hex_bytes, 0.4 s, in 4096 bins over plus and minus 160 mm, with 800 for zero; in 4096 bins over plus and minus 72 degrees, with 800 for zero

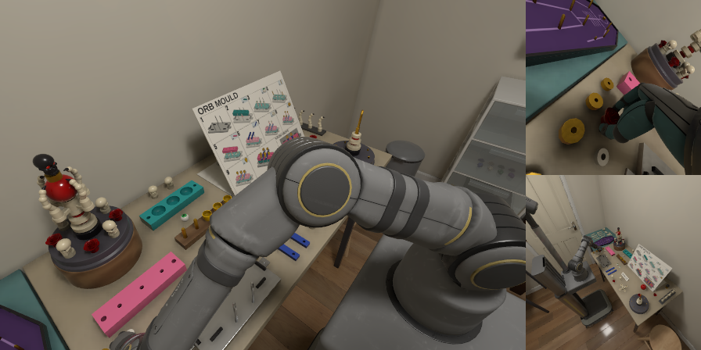R -232 587 157, 0 100 0, -76 0 64, 7, tips 13 24 104, 13 51 104, 6 37 59. Base. Camera 1400, 0 64 77, 100 0 0

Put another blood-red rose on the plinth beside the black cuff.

5937D85217FF7FF86BFFF8008008008027F48058008017EF800800800
